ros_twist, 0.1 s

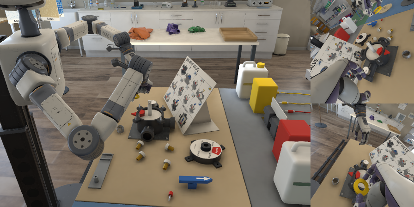R 446 -160 1060, -25 13 -96, 44 90 0, 24, tips 17 20 107, 16 73 108, 7 45 62, -10 43 56, -22 42 51. L 479 141 1023, 0 0 -100, -57 82 0, 35, tips 15 -22 124, 23 -71 125, 7 -72 125, -10 -40 66, -21 -40 59. Base. Camera 358 -1137 1552, 16 87 -47, 98 -19 -2

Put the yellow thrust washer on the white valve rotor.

right_twist: {linear: {x: 0.150, y: 0.194, z: -0.107}, angular: {x: -0.03, y: -0.13, z: 1.10}}
right_gripper: {position: 0.008}
right_thumb: {thumb_x: 0.000, thumb_y: 0.000, thumb_z: 0.000}
right_index: {index_x: 0.000, index_y: 0.000, index_z: 0.000}
right_middle: {middle_x: 0.000, middle_y: 0.000, middle_z: 0.000}
right_ring: {ring_x: 0.000, ring_y: 0.000, ring_z: 0.000}
right_little: {little_x: 0.000, little_y: 0.000, little_z: 0.000}
left_twist: {linear: {x: 0.000, y: 0.000, z: 0.000}, angular: {x: 0.00, y: 0.00, z: 0.00}}
left_gripper: {position: 0.035}
left_thumb: {thumb_x: 0.000, thumb_y: 0.000, thumb_z: 0.000}
left_index: {index_x: 0.000, index_y: 0.000, index_z: 0.000}
left_middle: {middle_x: 0.000, middle_y: 0.000, middle_z: 0.000}
left_ring: {ring_x: 0.000, ring_y: 0.000, ring_z: 0.000}
left_little: {little_x: 0.000, little_y: 0.000, little_z: 0.000}
cmd_vel: {linear: {x: 0.000, y: 0.000}, angular: {z: 0.00}}
